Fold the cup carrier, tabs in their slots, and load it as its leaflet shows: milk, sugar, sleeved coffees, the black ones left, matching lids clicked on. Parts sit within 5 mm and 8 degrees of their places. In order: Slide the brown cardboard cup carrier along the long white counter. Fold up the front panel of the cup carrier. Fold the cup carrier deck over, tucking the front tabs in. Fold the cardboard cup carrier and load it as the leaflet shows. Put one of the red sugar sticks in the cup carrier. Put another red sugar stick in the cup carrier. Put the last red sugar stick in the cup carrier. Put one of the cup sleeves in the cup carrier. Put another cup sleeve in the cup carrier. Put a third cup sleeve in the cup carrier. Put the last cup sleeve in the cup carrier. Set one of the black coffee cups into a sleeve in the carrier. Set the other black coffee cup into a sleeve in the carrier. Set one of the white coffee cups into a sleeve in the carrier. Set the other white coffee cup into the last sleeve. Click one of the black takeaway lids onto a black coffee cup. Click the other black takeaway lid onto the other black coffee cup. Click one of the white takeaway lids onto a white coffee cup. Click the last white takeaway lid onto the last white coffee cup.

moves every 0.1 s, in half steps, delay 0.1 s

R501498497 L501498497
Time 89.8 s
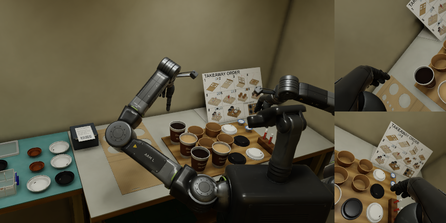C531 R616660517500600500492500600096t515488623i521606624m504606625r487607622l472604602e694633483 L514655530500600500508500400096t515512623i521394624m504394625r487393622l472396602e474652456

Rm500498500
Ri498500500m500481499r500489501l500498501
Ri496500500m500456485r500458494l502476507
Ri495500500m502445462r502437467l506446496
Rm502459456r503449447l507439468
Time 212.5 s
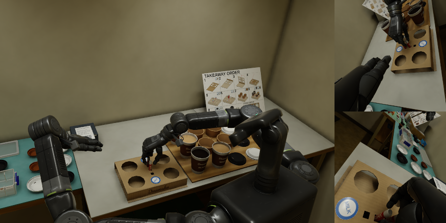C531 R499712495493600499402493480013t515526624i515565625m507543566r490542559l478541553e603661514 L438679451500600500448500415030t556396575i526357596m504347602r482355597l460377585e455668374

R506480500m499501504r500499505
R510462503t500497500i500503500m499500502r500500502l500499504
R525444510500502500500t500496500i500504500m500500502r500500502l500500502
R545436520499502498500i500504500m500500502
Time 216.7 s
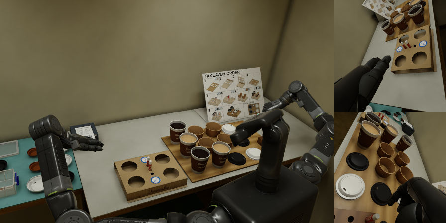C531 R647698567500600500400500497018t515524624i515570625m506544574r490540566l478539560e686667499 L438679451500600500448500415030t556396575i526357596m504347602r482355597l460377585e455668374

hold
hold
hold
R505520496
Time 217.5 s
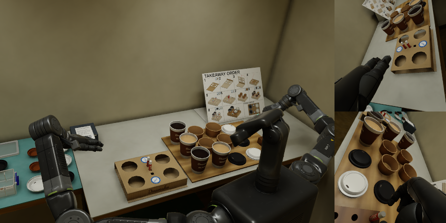C531 R648704567500600500400500497018t515524624i515570625m506544574r490540566l478539560e688668497 L439679451500600500448500415030t556396575i526357596m504347602r482355597l460377585e455668374

R501518497
R499508498
hold
hold
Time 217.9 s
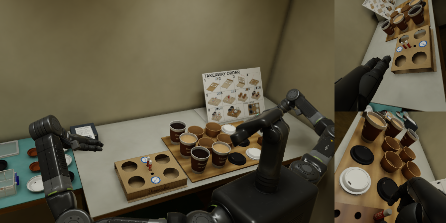C531 R648709567500600500400500497018t515524624i515570625m506544574r490540566l478539560e688670497 L438679451500600500448500415030t556396575i526357596m504347602r482355597l460377585e455668374

Rt500502500i500497500
Rt500504500i500495500
hold
Rt500504500i500495500
Rt500503500i500495500
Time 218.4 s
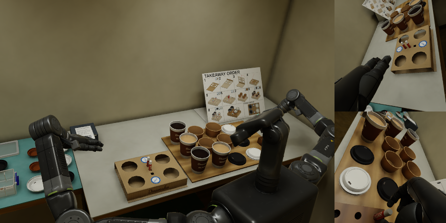C531 R648710567500600500400500497013t515527624i515566625m506544574r490540566l478539560e688670497 L438679451500600500448500415030t556396575i526357596m504347602r482355597l460377585e455668374

Rt500503500i500495500
Rt500503500i501495500
Rt500503500i501495500
Rt500503500i501495500
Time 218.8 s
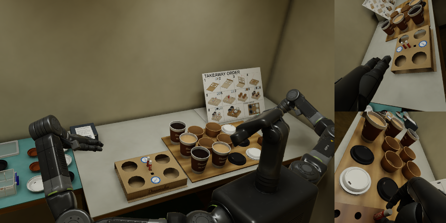C531 R648709567500600500400500497007t515530624i515561626m506544574r490540566l478539560e688670497 L438679451500600500448500415030t556396575i526357596m504347602r482355597l460377585e455668374

Rt499503500i500495500
Rt499504500i500495500
Rt500503499i500496498
Rt502510497i502490496m500500497r500500497l501500498
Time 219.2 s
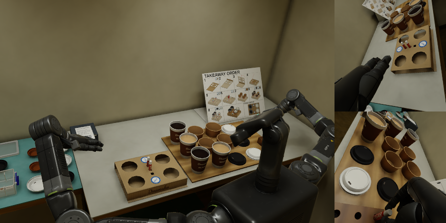C531 R648709567500600500400500497003t515532624i516557626m506544574r490540566l478539560e688670497 L438679451500600500448500415030t556396575i526357596m504347602r482355597l460377585e455668374

Rt502516494i503484493
Rt502516494m500500497r500500497l501500497
Rt502516494i503483493m500500497r500500497
R501494497t502516495m500500497r500500497l500500498
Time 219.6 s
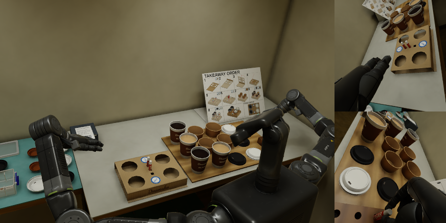C531 R648710567500600500400500497000t515534624i516555625m506544572r490540563l479539557e688670497 L438679451500600500448500415030t556396575i526357596m504347602r482355597l460377585e455668374

R501484497m500500497r500500497l500500498
R501468497m500500497r500500497l500500498
R499452498
R499444498m500500497r500501497l500501498
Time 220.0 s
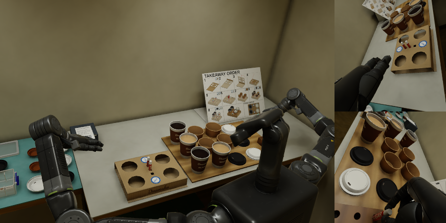C531 R648707566500600500400500497001t515534624i517555625m507544568r490540560l479540555e688669497 L439679451500600500448500415030t556396575i526357596m504347602r482355597l460377585e455668374

R499460498
Rm500500497l500501498
R501496497
Rm500501498r500501499l500501499
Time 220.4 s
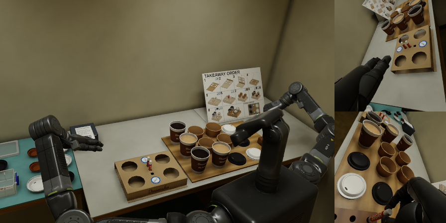C531 R648699566500600500400500497001t515534624i517555625m507544565r490541557l478541552e687668498 L438679451500600500448500415030t556396575i526357596m504347602r482355597l460377585e455668374

hold
R499486498
R497470497r499501499l500501499
R492446495
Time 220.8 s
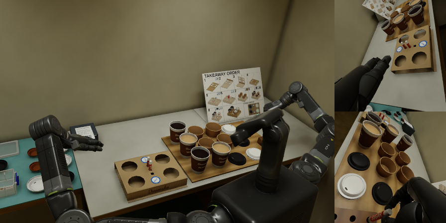C531 R648698567500600500400500497001t515534624i517555625m507545563r490542557l478542551e687668498 L439679451500600500448500415030t556396575i526357596m504347602r482355597l460377585e455668374

R485428488
R469418479501500502500
R448418468501498504500e496478501 Le500502500
R429432458504498505500
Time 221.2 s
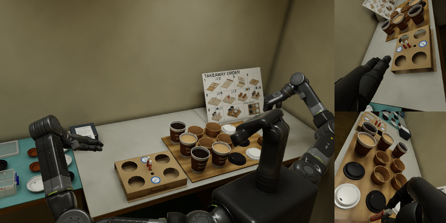C531 R643684564499600501400499497001t515534624i517555625m507545563r490542556l478542551e685665500 L438679451500600500448500415030t556396575i526357596m504347602r482355597l460377585e455668374

R415454448505498507500
R409476443503496508500
R405490443503496508500
R402498442503496508500
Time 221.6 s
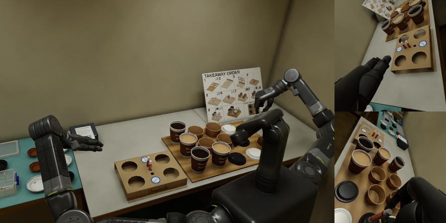C531 R626676554495600503400495494001t515534624i517555625m507545563r490542556l478542551e686663498 L438679451500600500448500415030t556396575i526357596m504347602r482355597l460377585e455668374

R402502442503498508500
R402502442503496508500e493496505
R402500442503496508500e486490507
R402500442503496508500
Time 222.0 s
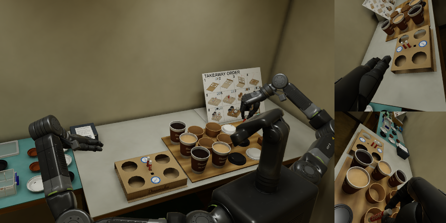C531 R605676543491599505401491492001t515534624i517555625m507545563r490542556l478542551e686664499 L438679451500600500448500415030t556396575i526357596m504347602r482355597l460377585e455668374

R402502442503498508500
R403500444503498508500
R405502443503496508500t503516495r500501500
R402502442503496509500e460484525
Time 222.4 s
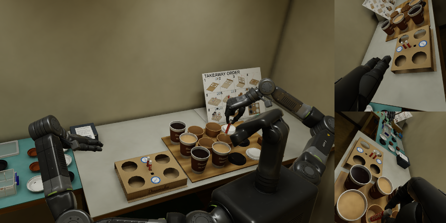C531 R585677531486599507401487490001t515534624i517555625m507545563r490542556l478542551e681662503 L438679451500600500448500415030t556396575i526357596m504347602r482355597l460377585e455668374

R404500441503496509500e456478525
R405500443503498508500e450476527
R405502443503498508500
R403500444503496508500
